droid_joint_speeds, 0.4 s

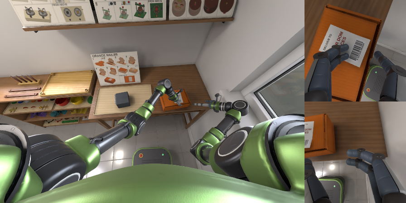R joints 50 6 103 58 -114 43, 487 -456 950, 65 4 -76, 8 -100 1, 76, tips 0 -104 126, 12 -8 133, -12 -14 134. L joints -34 33 60 48 -93 45, 543 -238 910, 22 -48 -85, -93 -36 -3, 60, tips 0 55 145, 12 -23 147, -12 -21 145. Torso joints 676. Base. Head -2 60. Camera 100 -5 1665, 50 -2 -87, -3 -100 0

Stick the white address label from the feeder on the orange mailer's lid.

[0.00, 0.00, 0.00, 0.00, 0.00, 0.00, 0.40, 0.000, 0.000, 0.000, 0.000, 0.000, 0.000, 0.000, 0.000, 0.000, -0.04, -0.08, 0.20, 0.00, -0.05, 0.11, 0.52, 0.000, 0.000, 0.000, 0.000, 0.000, 0.000, 0.000, 0.000, 0.000, 0.000, 0.000, 0.000, 0.000, 0.00, 0.00]
